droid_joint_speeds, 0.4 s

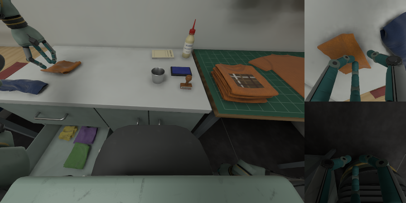R joints -17 73 -51 114 -164 52 73, 132 -419 -21, 0 0 -100, -87 50 0, 24, tips 0 -20 147, 18 10 146, -17 10 147. L joints 108 41 -95 29 -137 132 109, 581 520 481, 1 -1 -100, -98 18 -1, 25, tips 0 41 147, 8 -5 147, -9 -5 147. Torso joints 135. Base. Head 0 52. Camera 99 -1 763, 62 0 -79, 0 -100 0

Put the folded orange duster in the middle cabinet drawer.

[0.00, 0.00, 0.00, 0.00, 0.00, 0.00, 0.00, 0.83, 0.000, 0.000, 0.000, 0.000, 0.000, 0.000, 0.000, 0.000, 0.000, -0.04, 0.04, 0.04, 0.07, 0.01, -0.04, 0.06, 0.83, 0.000, 0.000, 0.000, 0.000, 0.000, 0.000, 0.000, 0.000, 0.000, 0.000, 0.000, 0.000, 0.000, 0.00, 0.00]
